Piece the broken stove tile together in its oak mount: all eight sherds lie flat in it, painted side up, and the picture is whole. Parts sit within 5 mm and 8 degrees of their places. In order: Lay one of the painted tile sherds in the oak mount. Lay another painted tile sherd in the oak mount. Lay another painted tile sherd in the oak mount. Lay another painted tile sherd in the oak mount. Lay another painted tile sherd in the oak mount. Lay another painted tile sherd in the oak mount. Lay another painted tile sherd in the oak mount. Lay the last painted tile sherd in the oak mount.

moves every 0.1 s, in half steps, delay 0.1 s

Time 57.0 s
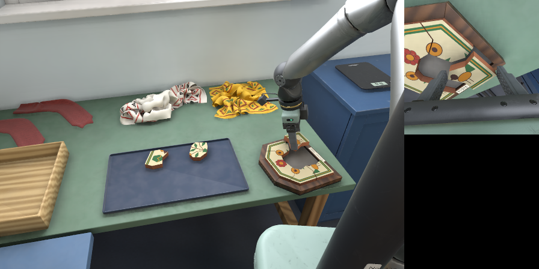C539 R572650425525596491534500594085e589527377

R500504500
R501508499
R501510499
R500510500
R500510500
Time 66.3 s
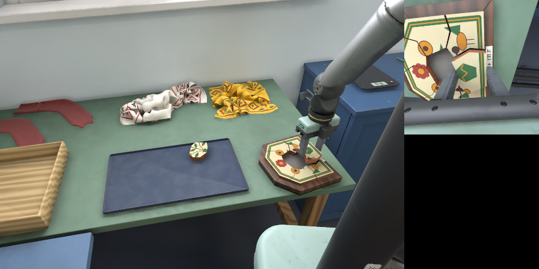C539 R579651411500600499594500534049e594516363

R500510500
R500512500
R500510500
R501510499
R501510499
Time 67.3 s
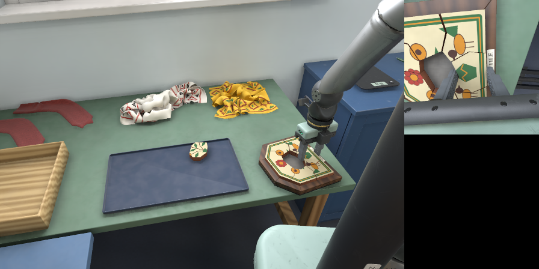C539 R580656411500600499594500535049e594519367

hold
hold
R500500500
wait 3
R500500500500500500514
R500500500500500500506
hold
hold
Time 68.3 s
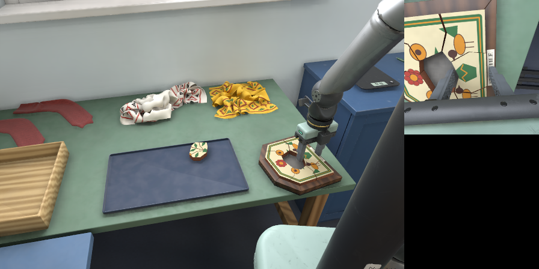C539 R580656411500600500594500535055e594519367

hold
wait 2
R500474500
R490448501500502500514
R452446506500508500500
R409462513500514500500
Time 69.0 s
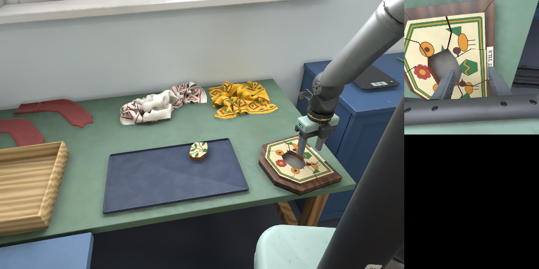C539 R578649411500600500594500533068e593516363

R385480516500518500500
R378492517500520500500
R373500519500520500500
R373500519501520501500
R376500519500520503500
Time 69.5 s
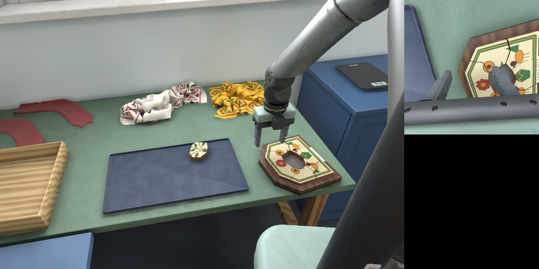C539 R545645416500600500599500516069e577516365

R376500519499520501500
R376500519500520500500e437530526
R375500517501520501500
R378500517501520501500
R382504516500518500500
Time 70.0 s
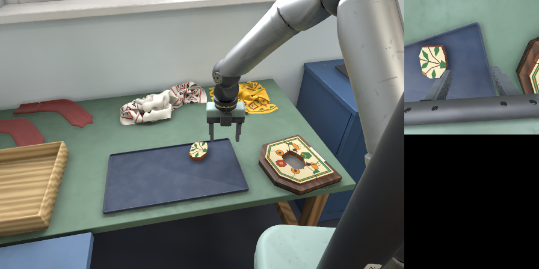C539 R510645421500600500600500496069e559524372

R409514513500514500500
R443524509501508501500
R474516505501504501500
R494506503
hold
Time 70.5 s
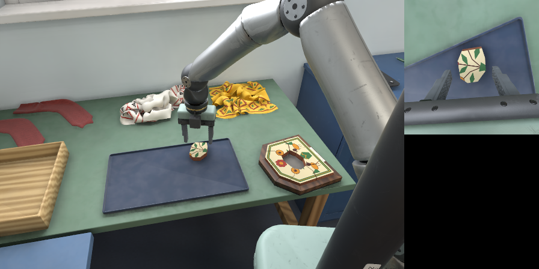C539 R492648424500600500599500486069e545533376

hold
R501516499500498500500
R500534497
R500540497
R501534499
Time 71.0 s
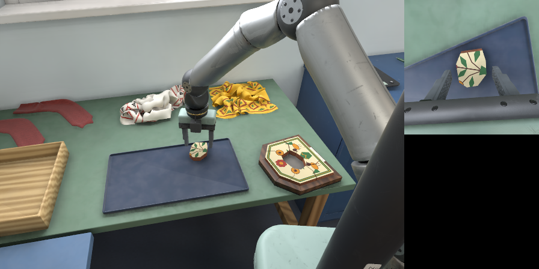C539 R492653424500600500599500487069e544535377

R500522500
hold
hold
R500500500501498499475
hold
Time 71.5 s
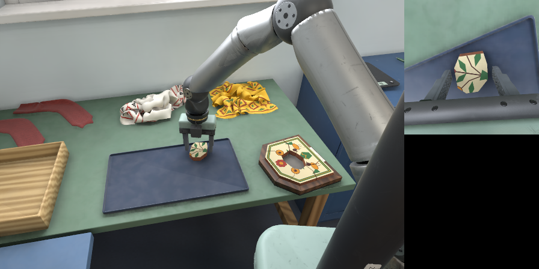C539 R492657424500600500599500487055e542537379

R500500500500500500500
hold
hold
hold
R500476500
R507454499500498500500
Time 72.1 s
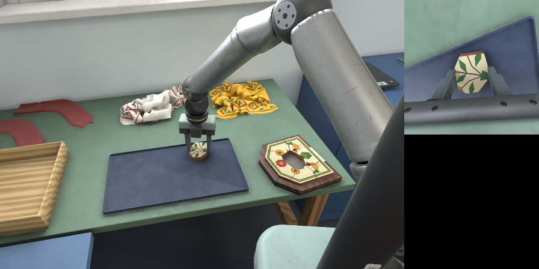C539 R492657424500600500599500487055e542537379

R536442492500490500500
R566446486500482500500
R591466481500474500500
R606490476500470500500e574460483
R610500475499470499500
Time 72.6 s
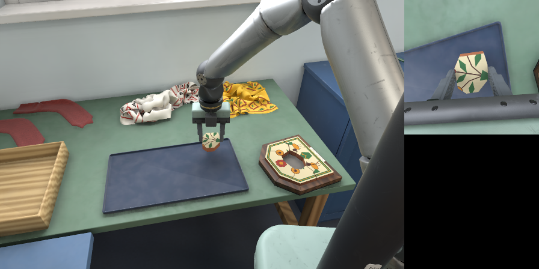C539 R506645421500600501600500501055e554526372

R610498475499470499500
R610500475499468499500
R613500475500468500500
R611500476500470500500
R611500476499470499500
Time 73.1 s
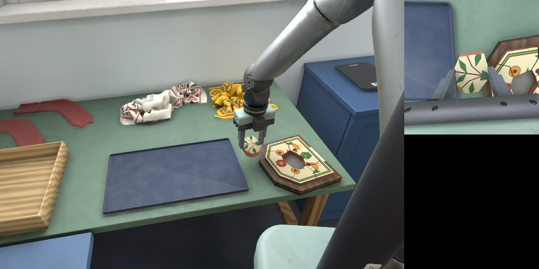C539 R537645414500600501595500531055e573517366

R609502476499468499500
R601508477500470500500
R574520483500480500500
R543528491499488499500
R519518497
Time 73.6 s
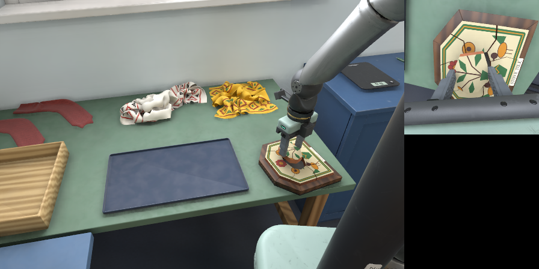C539 R564647408499600501584500555055e588514361

hold
R501500499
hold
hold
R499502501
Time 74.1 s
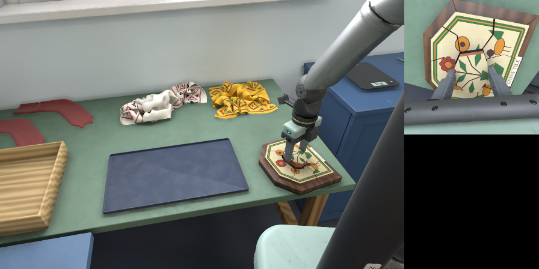C539 R567650407500600500582500557055e588515362

R499506501
R500508500
R500510500
R500510500
R500510500
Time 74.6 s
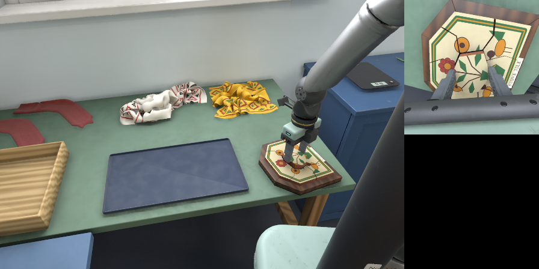C539 R567651407500600500582500557055e588516364

R500510500
R500510500
R500508500
hold
hold
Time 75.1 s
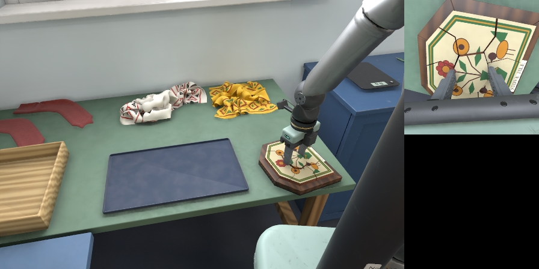C539 R567654407500600500582500557055e588518366

R500500500500498500514
R500500500500498500505
hold
hold
hold
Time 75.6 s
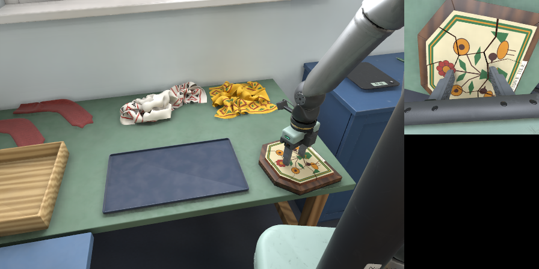C539 R567654407500600500582500557060e588518366

hold
R500474500500500500540
R501444499500500500540
R510416488500500500540
R515400481500500500517
R515410478
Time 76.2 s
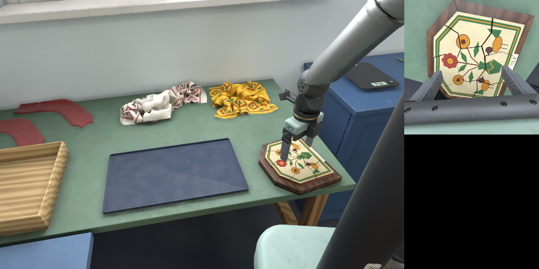C539 R568643406500600500582500557102e589512356

R512436484
R509468492
hold
hold
hold
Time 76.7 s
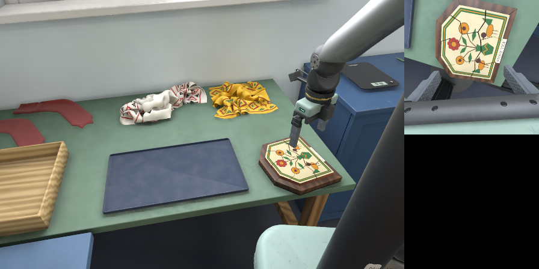C539 R570628403500600500582500558110e587505341

R500500500
hold
hold
hold
hold
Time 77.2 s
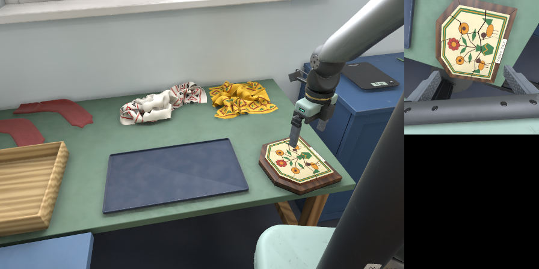C539 R570628403500600500582500558110e587505341

hold
hold
hold
hold
hold
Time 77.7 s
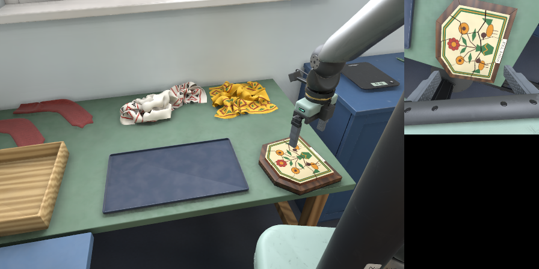C539 R570628403500600500582500557110e587505341

done
